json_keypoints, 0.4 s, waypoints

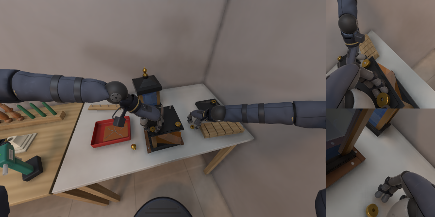R 547 -186 39, 0 1 -100, 89 45 1, 37, tips 15 21 124, 24 73 125, 6 73 125, -9 40 66, -21 39 60. L 415 48 181, 0 1 -100, -12 99 1, 19, tips 14 -30 124, 24 -63 125, 6 -64 125, -10 -43 57, -22 -41 52. Base. Head 0 45. Camera 131 0 590, 71 0 -70, 0 -100 0
{"right": {"points": [547.0, -186.7, 158.5, 521.9, -198.8, 38.4, 572.9, -173.0, 38.7], "thumb": [14.7, 20.6, 123.9], "index": [24.0, 72.8, 125.4], "middle": [6.0, 72.6, 125.0], "ring": [-9.5, 40.0, 65.7], "little": [-21.1, 38.8, 59.6]}, "left": {"points": [414.9, 46.2, 301.3, 412.7, 66.9, 181.6, 417.2, 28.4, 181.1], "thumb": [14.3, -29.9, 123.9], "index": [23.8, -63.0, 125.4], "middle": [6.0, -64.3, 124.9], "ring": [-10.0, -42.8, 57.2], "little": [-21.6, -41.0, 52.2]}, "base": [0.0, 0.0, 0.000], "head": [0.001, 0.782]}

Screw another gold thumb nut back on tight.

{"right": {"points": [547.5, -186.8, 158.2, 522.4, -198.8, 38.1, 573.2, -173.1, 38.4], "thumb": [14.8, 20.4, 123.9], "middle": [6.8, 72.9, 124.9], "ring": [-9.5, 40.0, 65.8], "little": [-20.5, 38.9, 59.1]}, "left": {"points": [415.7, 47.4, 301.4, 422.7, 57.5, 181.5, 409.4, 38.9, 181.3], "thumb": [15.3, -42.4, 120.3], "index": [22.4, -54.4, 122.7], "middle": [6.1, -59.1, 123.3], "ring": [-10.1, -42.9, 56.6], "little": [-21.5, -41.9, 51.5]}, "head": [0.002, 0.783]}
